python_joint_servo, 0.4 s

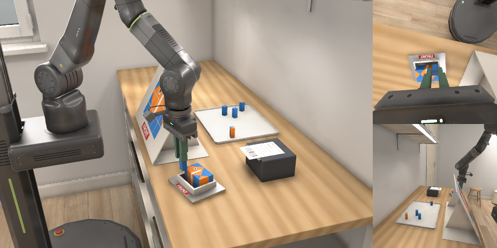R joints 42 43 90 0 46 -58, 381 -380 101, 1 -1 -100, -28 96 -1, 15. Torso joints 478. Base. Camera 163 -1298 650, 23 87 -43, 96 -27 -3
arm.servo_j([0.735, 0.753, 1.564, -0.008, 0.811, -1.014])
arm.gripper.move(0.015)
torso.move(0.478)
base.move(0.000, 0.000, 0.000)

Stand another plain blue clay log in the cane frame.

arm.servo_j([0.735, 0.802, 1.576, 0.002, 0.747, -1.021])
arm.gripper.move(0.012)
